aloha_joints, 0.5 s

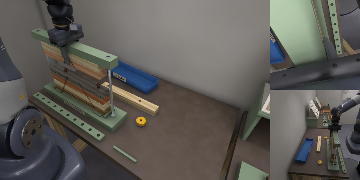R joints -30 13 99 0 68 119, 369 175 1041, 1 0 -100, -100 -2 -1, 40. Torso joints 499. Base. Camera 26 -363 1363, 64 45 -62, 58 -81 2
[-0.516, 0.221, 1.724, -0.005, 1.188, 2.073, 0.36, 0.499, 0.000, 0.000, 0.000]

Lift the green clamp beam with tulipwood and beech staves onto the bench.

[-0.514, 0.223, 1.707, -0.005, 1.204, 2.062, 0.00, 0.499, 0.000, 0.000, 0.000]
